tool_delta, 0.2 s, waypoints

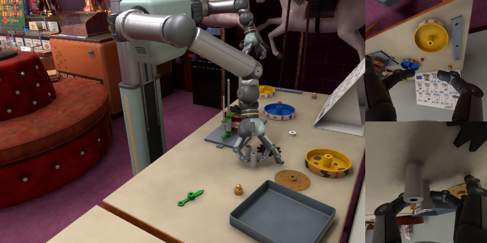R 205 562 832, 1 86 -51, 99 -6 -8, 15, tips 0 -19 129, 23 83 143, 0 14 131, -23 84 143. L 374 404 1553, 19 86 -47, 87 7 49, 41, tips 0 30 129, 23 -103 129, 0 -29 130, -23 -103 129. Base. Camera 1385, -3 43 90, 100 6 0

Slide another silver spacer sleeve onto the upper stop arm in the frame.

R490501481500500500485t500508496i500496502m500486492r500496501 L500500500500500500499t500500500i500500500m500500500r500500500 B500500500
